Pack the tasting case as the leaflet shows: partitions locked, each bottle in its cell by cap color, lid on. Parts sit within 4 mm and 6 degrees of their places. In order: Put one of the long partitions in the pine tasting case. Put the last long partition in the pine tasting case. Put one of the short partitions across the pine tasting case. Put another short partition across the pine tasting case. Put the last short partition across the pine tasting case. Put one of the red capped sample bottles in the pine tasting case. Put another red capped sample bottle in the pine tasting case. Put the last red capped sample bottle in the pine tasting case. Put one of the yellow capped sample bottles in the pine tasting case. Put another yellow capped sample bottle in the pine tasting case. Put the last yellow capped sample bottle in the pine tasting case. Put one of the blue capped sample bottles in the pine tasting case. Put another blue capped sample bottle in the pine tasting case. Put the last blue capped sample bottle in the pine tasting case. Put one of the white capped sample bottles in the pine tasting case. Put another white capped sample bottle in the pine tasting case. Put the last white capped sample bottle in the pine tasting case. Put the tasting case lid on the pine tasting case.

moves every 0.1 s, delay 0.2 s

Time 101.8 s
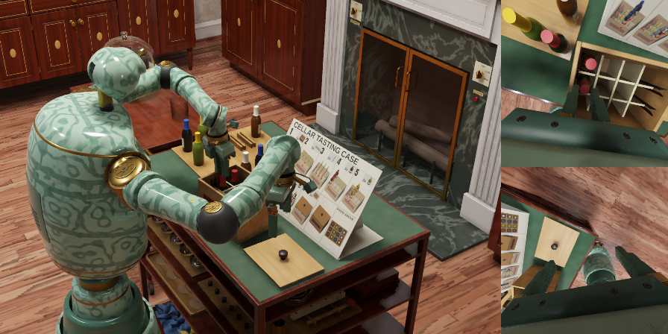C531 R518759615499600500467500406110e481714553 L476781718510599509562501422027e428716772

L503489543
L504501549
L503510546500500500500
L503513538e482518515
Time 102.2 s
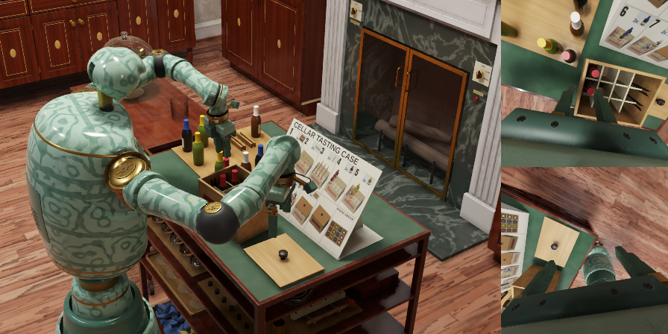C531 R518759615499600500467500406110e481715553 L477772731510599509562501422036e419714779

L502515525
L501516512
L500513504
L499509501
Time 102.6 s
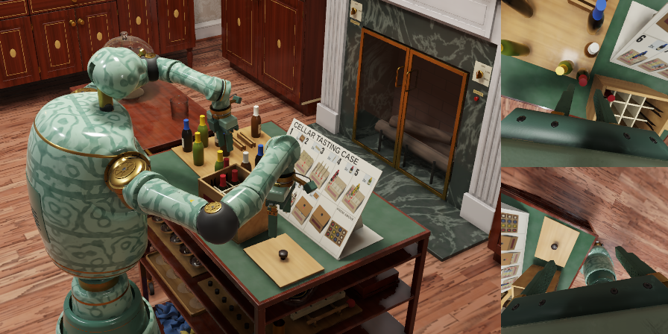C531 R518759615499600500467500406110e481715553 L478777745510599509562501422036e414720783

L499505500
hold
L500500499
hold
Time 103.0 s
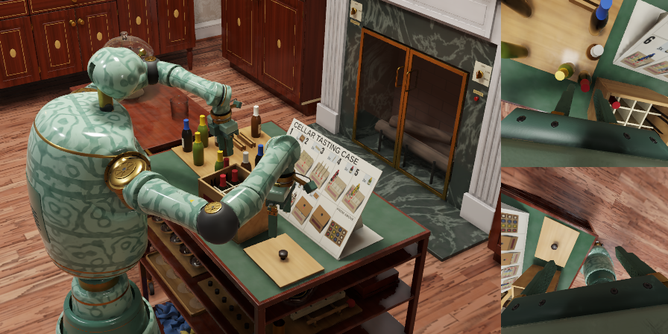C531 R518759615499600500467500406110e481715553 L478781746510599509562501422036e414722783

hold
hold
L500509499499499500500
L500518497
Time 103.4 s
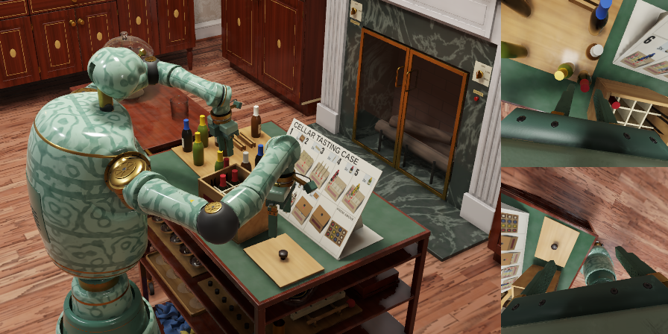C531 R518759615499600500467500406110e481715553 L478781746510599509562501422036e414722783

L500522498
L500519499500500499500
L500512500
hold
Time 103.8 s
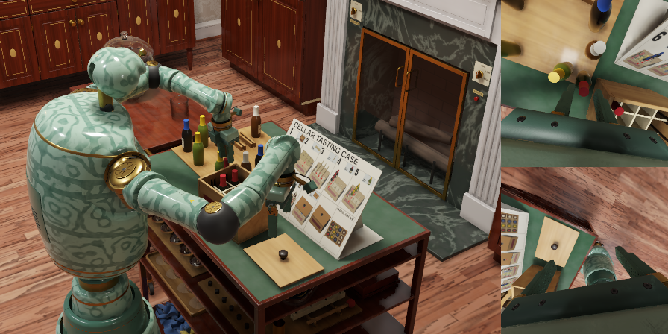C531 R518759615499600500467500406110e481715553 L479789745510599509563500422036e414727783

hold
L499499500500500500464
hold
hold
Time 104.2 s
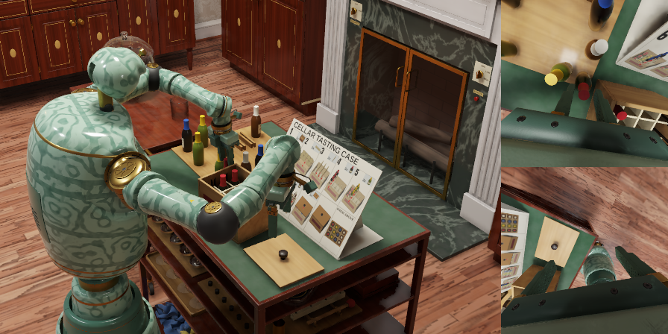C531 R518759615499600500467500406110e481715553 L479790745510599508563500422025e414727783

hold
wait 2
L500489500
L500477500
L499463499
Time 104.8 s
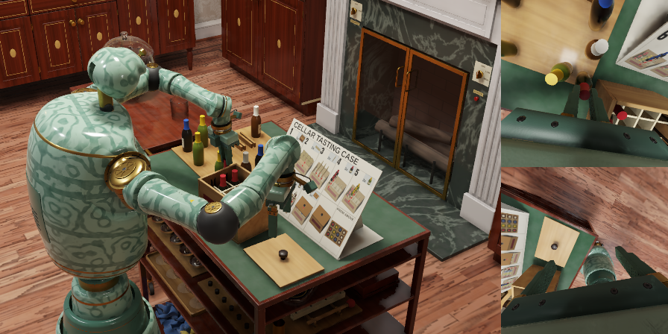C531 R518759615499600500467500406110e481715553 L478790745510599508563500422018e414727783

L499453499
L499447499
L499446497
L496448489
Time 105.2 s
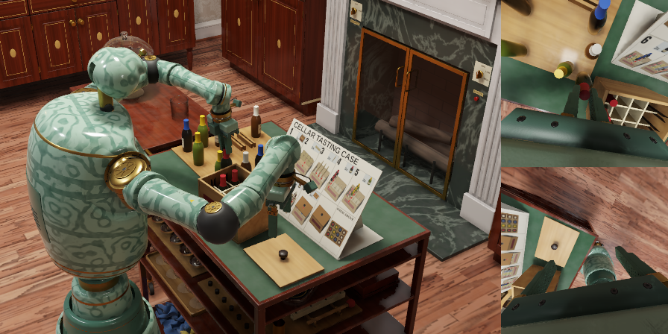C531 R518759615499600500467500406110e481715553 L479774745510599508563500422018e414716783

L492452479
L488465466
L484477456500501500500e509478486
L482485451e513482483
